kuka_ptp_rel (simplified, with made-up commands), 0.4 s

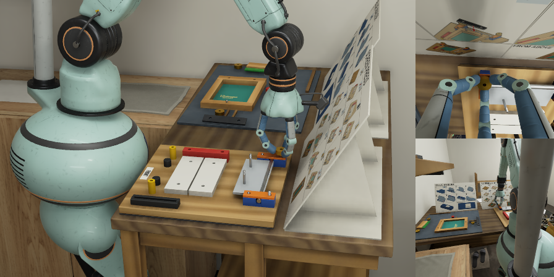R joints 50 31 111 8 35 104, 287 -359 65, 0 0 -100, -94 -34 0, 20, tips 0 -18 146, 16 9 146, -16 9 146. Torso joints 304. Base. Camera -561 -1524 766, 44 79 -42, 86 -50 -3

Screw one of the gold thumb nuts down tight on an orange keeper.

PTP_REL {A1 -0.14, A2 -0.14, A3 0.29, A4 -0.34, A5 -0.40, A6 50.66}
GRIP(5.4)
SET_middle({middle_x 0.0, middle_y -1.1, middle_z 0.1})
